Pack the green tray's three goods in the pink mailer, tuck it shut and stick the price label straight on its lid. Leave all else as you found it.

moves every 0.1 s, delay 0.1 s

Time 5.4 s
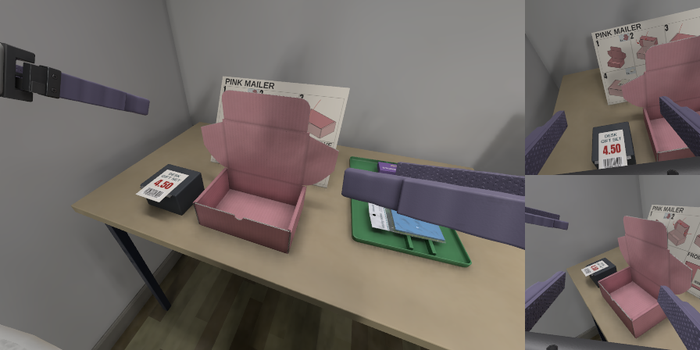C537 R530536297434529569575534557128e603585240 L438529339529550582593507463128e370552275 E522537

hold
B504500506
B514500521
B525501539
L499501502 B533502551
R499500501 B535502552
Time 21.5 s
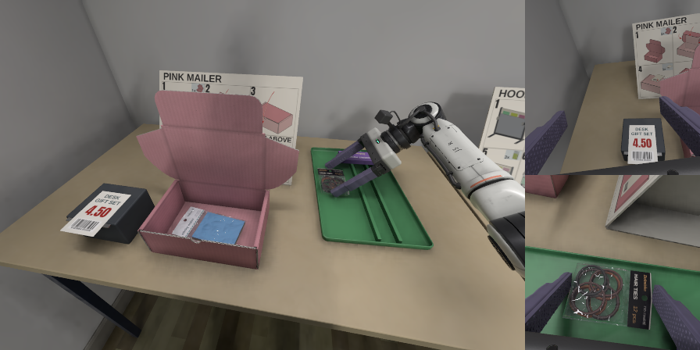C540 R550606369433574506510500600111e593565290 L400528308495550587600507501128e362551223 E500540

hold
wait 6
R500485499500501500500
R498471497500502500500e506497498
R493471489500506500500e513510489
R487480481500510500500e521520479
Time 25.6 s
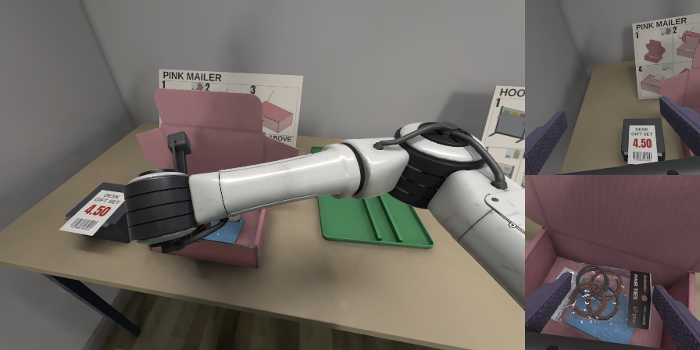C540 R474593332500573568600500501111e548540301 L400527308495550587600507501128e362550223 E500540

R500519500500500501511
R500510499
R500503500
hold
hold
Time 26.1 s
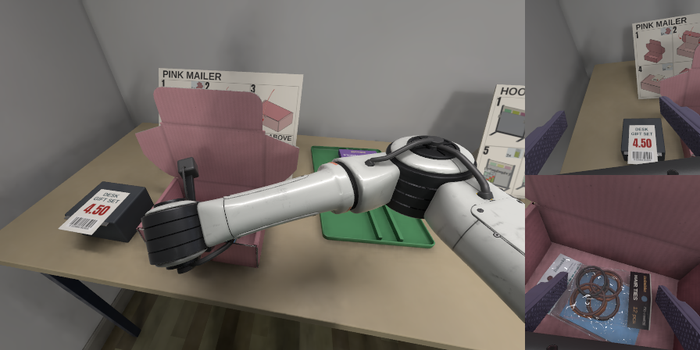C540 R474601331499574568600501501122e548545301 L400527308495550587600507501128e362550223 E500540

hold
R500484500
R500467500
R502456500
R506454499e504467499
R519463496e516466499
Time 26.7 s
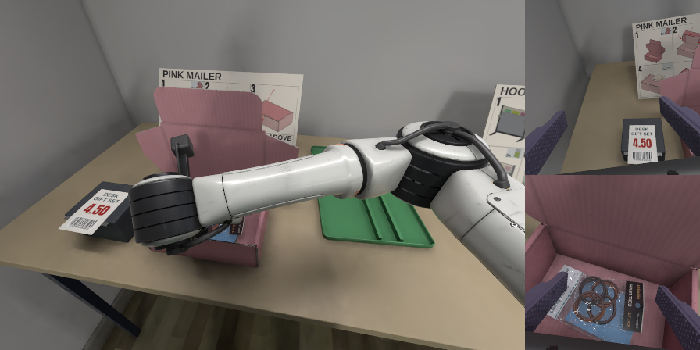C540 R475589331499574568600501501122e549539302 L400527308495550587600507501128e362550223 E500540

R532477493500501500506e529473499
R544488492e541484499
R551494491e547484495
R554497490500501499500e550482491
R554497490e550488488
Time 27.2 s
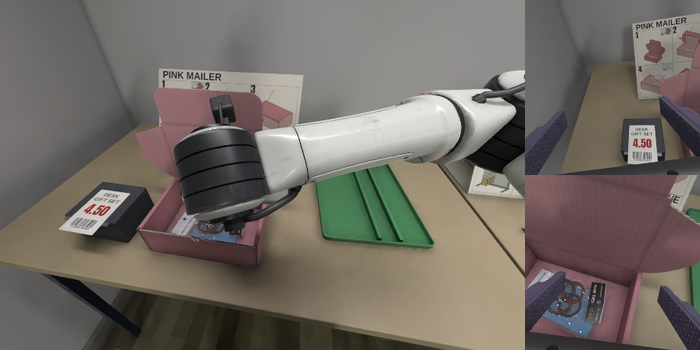C540 R493577328499573568600501501128e567525300 L400527308495550587600507501128e362550223 E500540

R553497491e550496485
R552498493499502500500
R550499497
R547500502500501499500
R545501507
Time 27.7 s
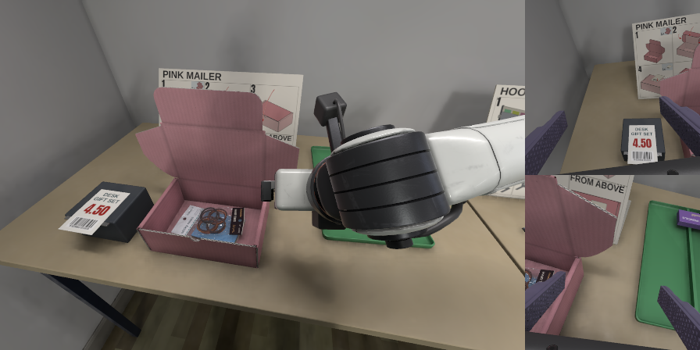C540 R522575324500573568600501499128e596523291 L400527308496550587600507501128e362550223 E500540

R542502511500502499500
R539502517
R536503522501502500500
R534505527
R532506531
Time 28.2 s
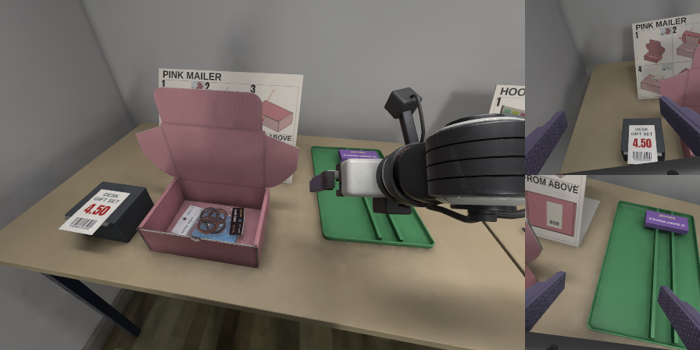C540 R544576331502573568600501497128e618530275 L400527308496550587600507501128e362550223 E500540

R529507536501502499500
R526508541
R524508545501502500500
R523508547
R522509548501501500500e494502508
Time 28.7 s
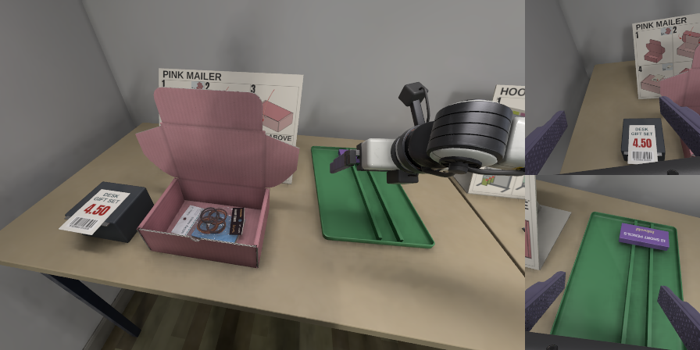C540 R560580352504572569600500494128e623535269 L400527308495550587600507501128e362550223 E500540

R521509549501502500500e492501511
R521508549502502500500e490502513
R521509549
R521510549501502500500
R519509545
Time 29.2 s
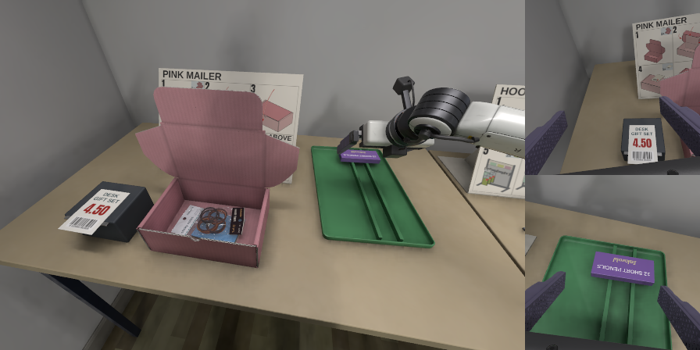C540 R572585379506572569600500492128e618536275 L400527308495550587600507501128e362550223 E500540

R511504528502501500500
hold
R499499501501500500500
R499500500
hold
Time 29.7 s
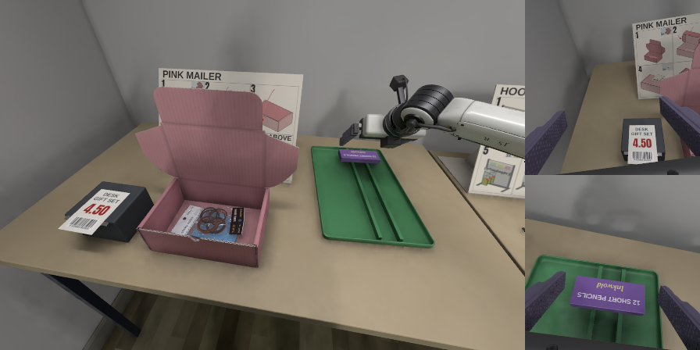C540 R578588391507571570600500490128e614538280 L400527308495550587600507501128e362550223 E500540

hold
hold
R499512504
R500523507500501500500
R500525507
R500520505
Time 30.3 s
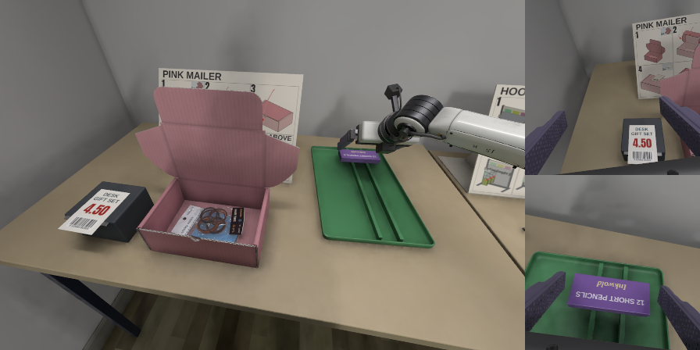C540 R578594393508571570599500489128e612540281 L400527308495550587600507501128e362550223 E500540

R500517504
R501514504
R500508502
hold
R500500500
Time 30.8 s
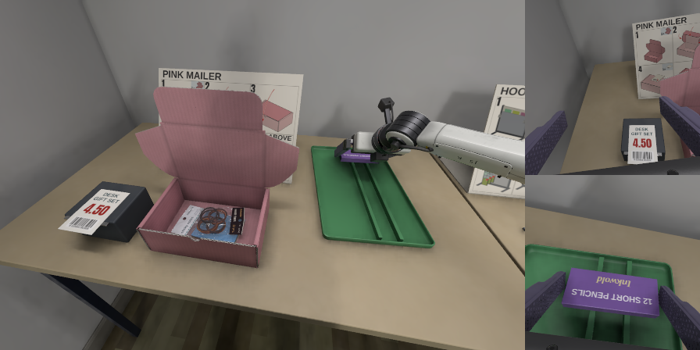C540 R578601395507571570599500489128e610544283 L400527308495550587600507501128e362550223 E500540

R500500500500500500460
R500500500500500500460
R500500500500500500460
hold
R500500500500500500490
R500500500500500500490
R500500500500500500490
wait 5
R500485499
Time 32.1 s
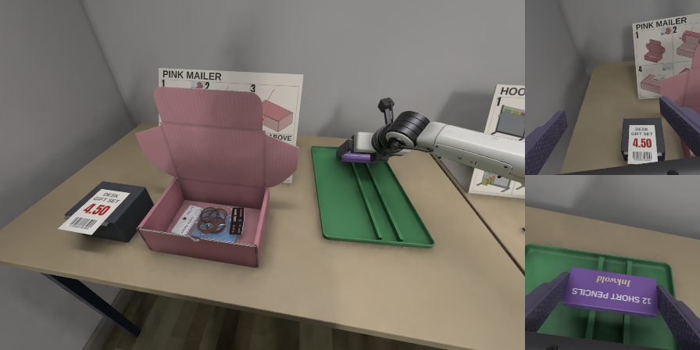C540 R578601395508571570599500489117e610544283 L400527308495550587600507501128e362550223 E500540

R498471497e503484499
R493471485
R488480472
R484487463500499500500
R481490457
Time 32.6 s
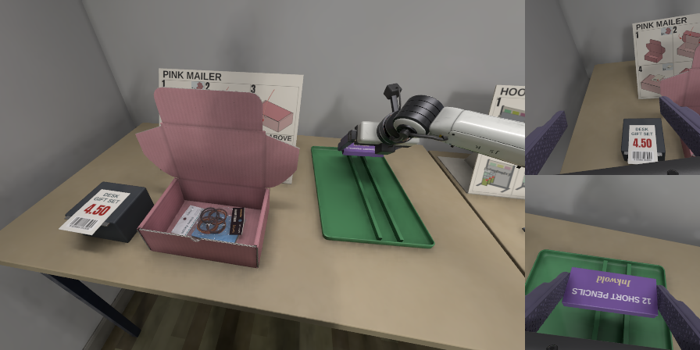C540 R575591388508571570599500489117e614539280 L400527308495550587600507501128e362550223 E500540

R480492454
R479491454
R479491454499499500500
R479492454e507493491
R479492456e504493495
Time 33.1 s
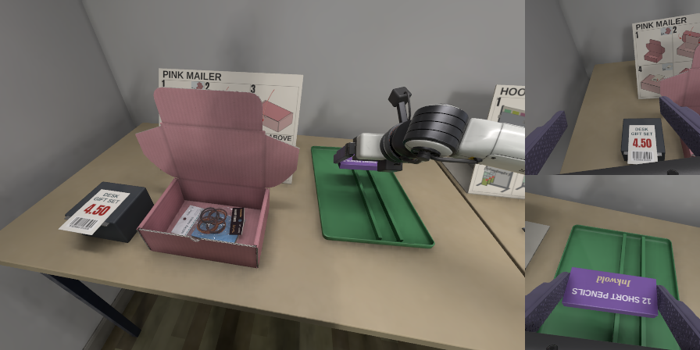C540 R563585361506571571600500491117e621537271 L400527308495550587600507501128e362550223 E500540

R478493457499499500500e500494499
R475494460e496495505
R473494464e492494511
R470494469500499500500e486493517
R468495472
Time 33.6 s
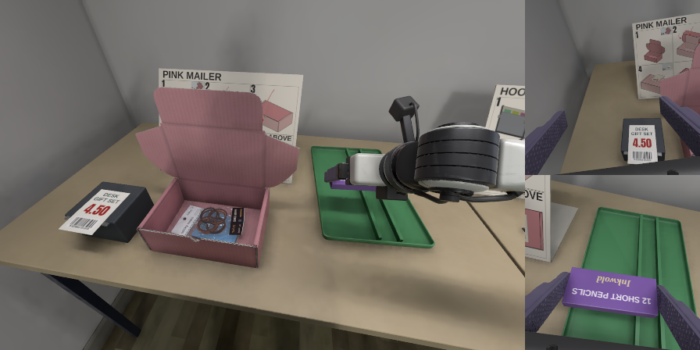C540 R551581341505571570600500492117e620534273 L400527308495550587600507501128e362550223 E500540

R466497476499499500500
R463497480
R461498483500498500500
R459498487e461491527
R457499491
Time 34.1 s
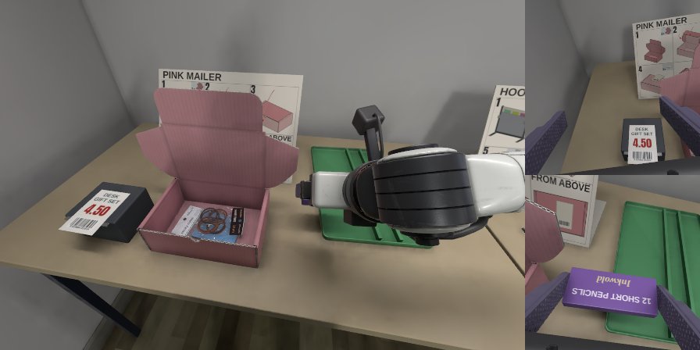C540 R530580328504571571600500495117e599530290 L400527308495550587600507502128e362550223 E500540

R455500495500498500500
R452501499e452485517
R451501502500498501500e452485513
R449501503500498501500e452493510
R449503504500498501500
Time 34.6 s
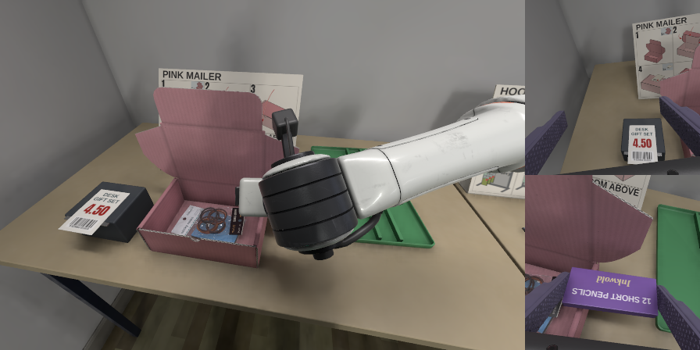C540 R507579327503571571600500497117e577525299 L400527308495550587600507502128e362550223 E500540

R449502505500498501500
R449501505500497501500
R449502505
R453502504
R471501502500498500500
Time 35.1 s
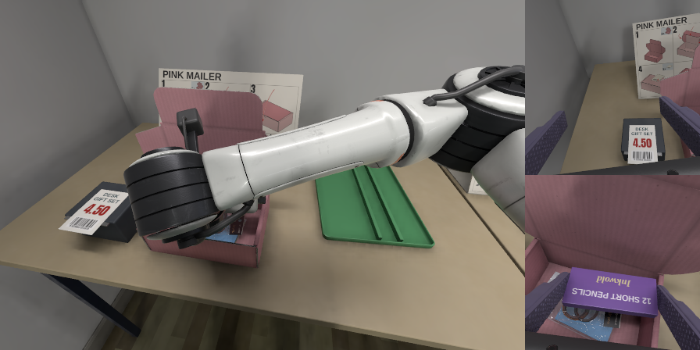C540 R476581329500571570600500500117e546526300 L400527308495550587600507502128e362550223 E500540

R490500501
hold
hold
R500516500
R501531500
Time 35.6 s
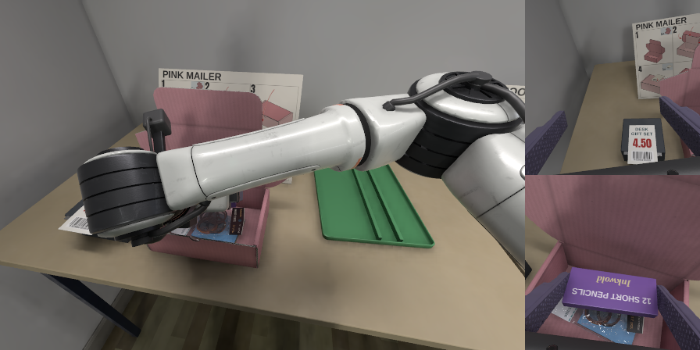C540 R471581330499571570600500501117e545527300 L400527308495550587600507501128e362550223 E500540

R501534500501500500500
R500530500
R500523499
R500516500500501500511
R500508500
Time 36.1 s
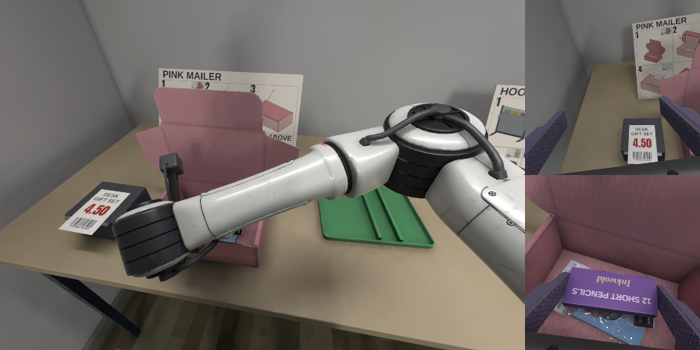C540 R471597330499571571600500501117e543535300 L400527308495550587600507501128e362550223 E500540

R500502500
hold
hold
hold
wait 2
R500485500 L500497500
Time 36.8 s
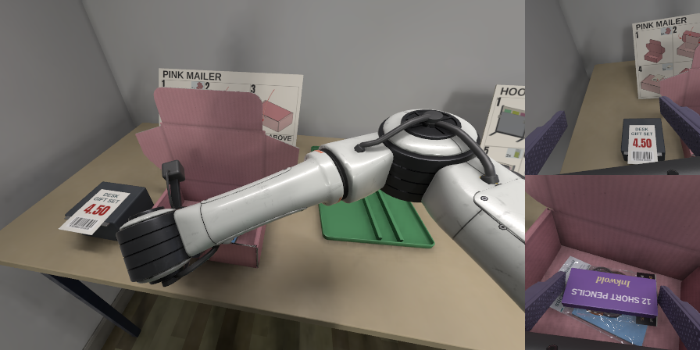C540 R471599330500571571600500500128e543536300 L400527308495550587600507501128e362550223 E500540

R500469500 L500495500
R502459499499499500500e508475499 L500494500
R506458498499497500500 L500494500
R516467495499492500500 L500494500
R526479492499488500460 L500494500
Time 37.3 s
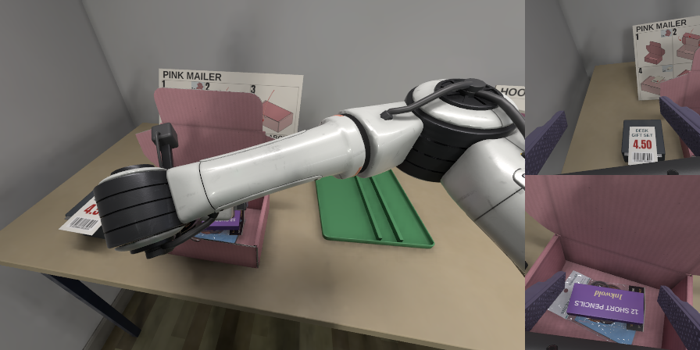C540 R472583329498571570600500503128e546527300 L400525308495550587600507501128e362548224 E500540

R533488489499485500460 L501494500
R536492487499484499460 L501494500
R538493487498483499500 L500494500
R538494487498482499460 L500495500
R538495486498482499460 L500495500
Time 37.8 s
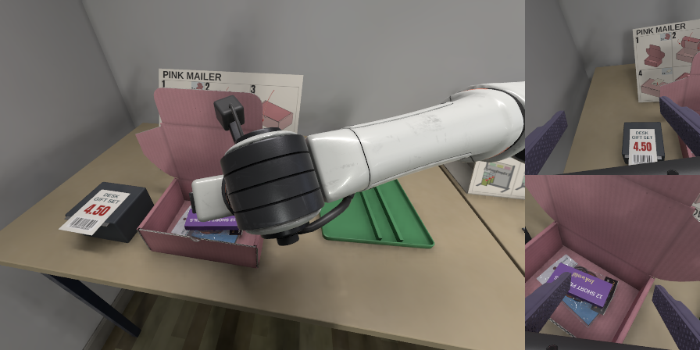C540 R492575322476573564594500534091e585525296 L400521308496550587600507501128e361544225 E500540

R535494487498484499460 L500495500
R522496492498491499460 L500496500
R507499497499497499460
hold
L499501500
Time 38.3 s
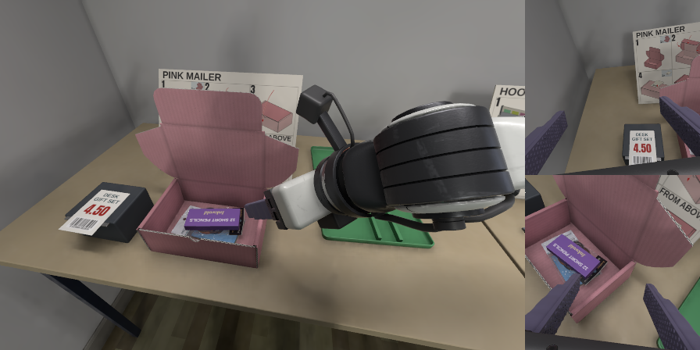C540 R504573318465574557586500552088e602527288 L400519308495550587600507501128e361543225 E500540

hold
hold
R500501501500500500471
hold
hold
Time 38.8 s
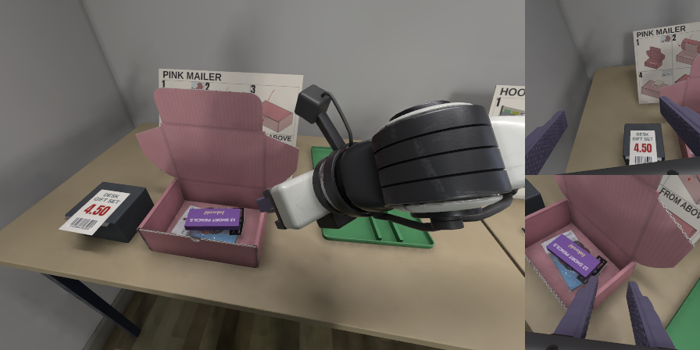C540 R504573318466575557586500552039e602527288 L400519308495550587600507501128e361543225 E500540

hold
B500500497
B500500490
B500500480
L501500500 B500500470
R501500500 L501500501 B500500460
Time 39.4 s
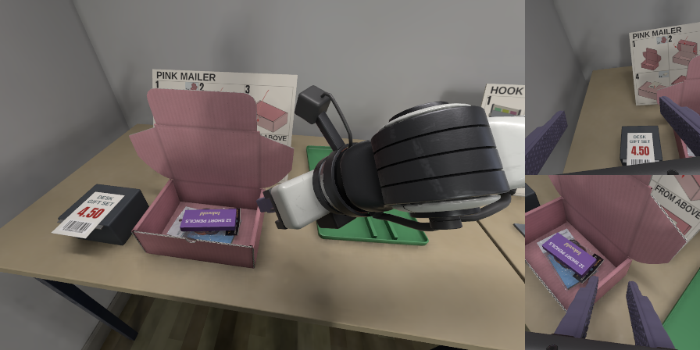C540 R504573318466574557586500552039e603527287 L400519308495550587600507501128e361543227 E500540

B500500450
B500500442
B500500436
L501500500 B500500430
R501500500500501500500 B500500426
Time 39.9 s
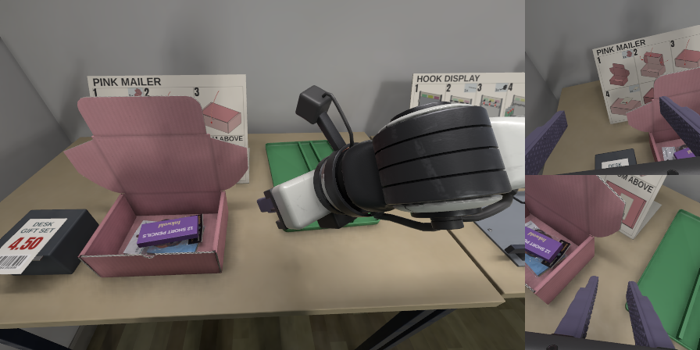C540 R504573318466574557586500552039e602527288 L400519308495550587600507501128e361543225 E500540

B500500423
B500500422
B500500422
B500500423
B500500426
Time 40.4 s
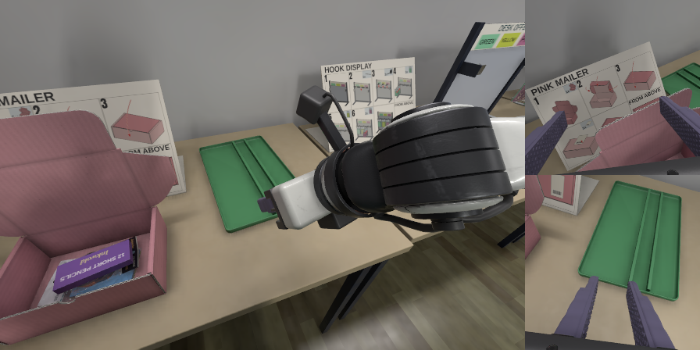C540 R504573318466574558586500551039e602527288 L401520308495550587600507501128e361543225 E500540

B500500431
B500500437
B500500444
B500500452
R499500500 B500500461
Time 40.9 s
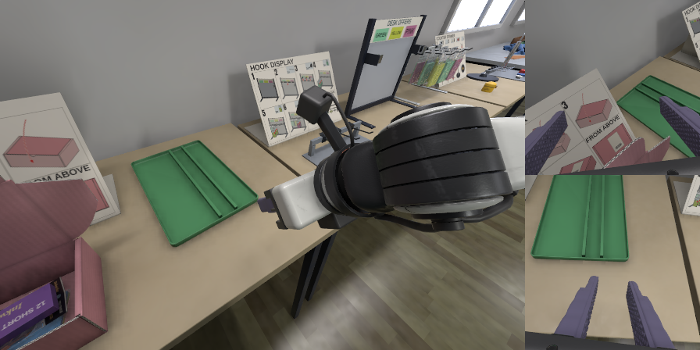C540 R504573318466574558586500551039e602527288 L401519308495550587600507502128e361543225 E500540

L499500499 B500500471
B500500481
B499500491
R499500500500499500500 L499500499 B494500498
B484500501
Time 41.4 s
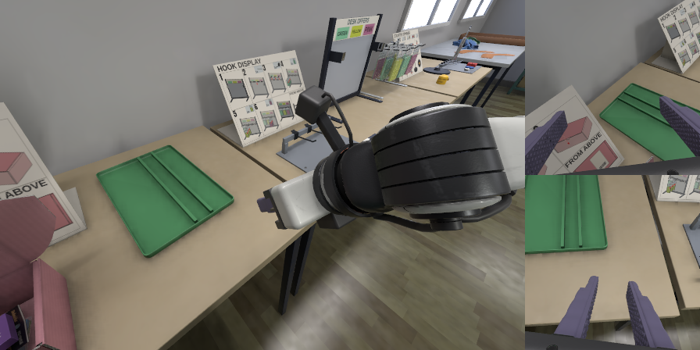C540 R504573318466574557586500551039e601527288 L401519308495550587600507502128e361543225 E500540

B470500500
B457500500
B447500500
R500499499 L500499499 B442500500
B439500499
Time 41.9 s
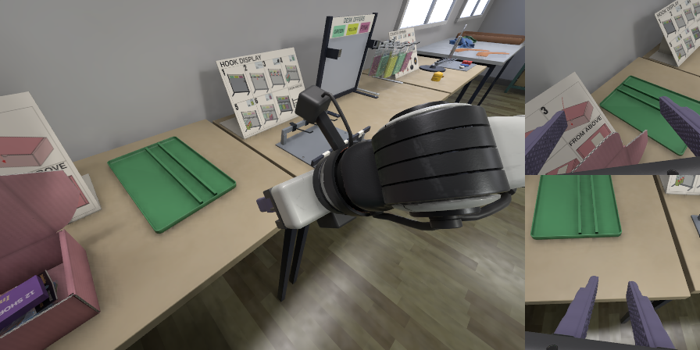C540 R504573318465575557586500552039e602527288 L400520308495550587600507501128e361543225 E500540

B440500500
B444500500
B452500500
B462500500
B475500500
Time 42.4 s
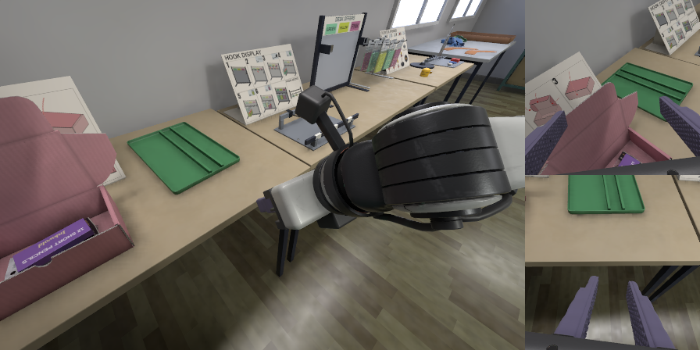C540 R504573318466574557586500552039e602527289 L400519308495550587600507501128e361543225 E500540

B488500500
B498500504
B503500513
B504500524
B505500536
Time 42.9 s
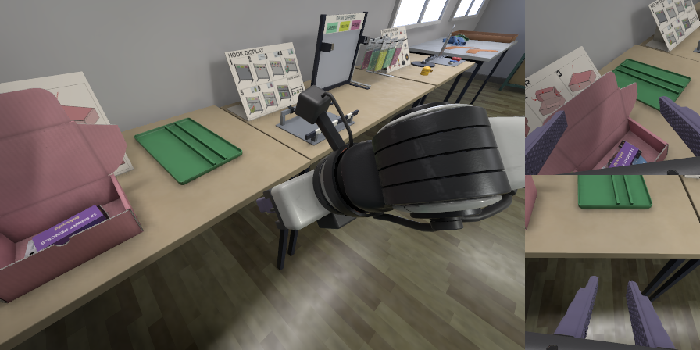C540 R504573318465574557586500552039e602527288 L400519308495550587600507501128e361543225 E500540

R499500500 L499500499 B505500546
R499500500 B506500555
Re500496499 B508501563
B509501569
R499500500 L499500500 B509501574
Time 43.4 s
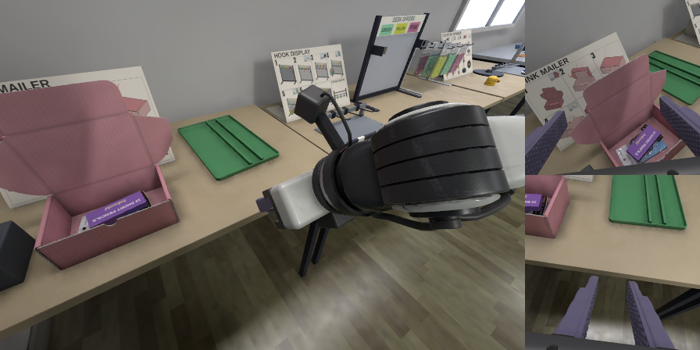C540 R504573318466574557586500552039e601526288 L400519307495550587600507501128e361543225 E500540

B510500576
B510500577
B510501576
B509501573
B509501568
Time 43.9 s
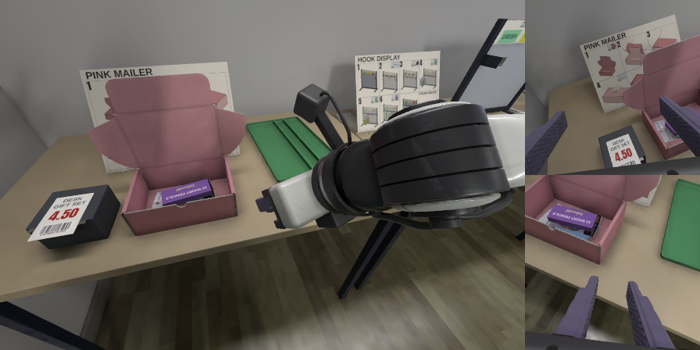C540 R504573318466574557586500552039e601526288 L400519307495550587600507501128e361543225 E500540

B508500561
B507500554
B506500545
L501500500 B505500534
R501500500 L501500501 B503500523
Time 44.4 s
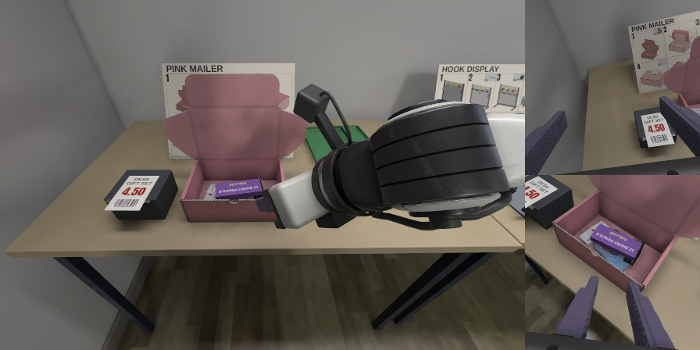C540 R504573318466575557586500552039e601526288 L400519307496550587600507501128e361543225 E500540

L501500501 B501500512
R501500500
hold
hold
hold
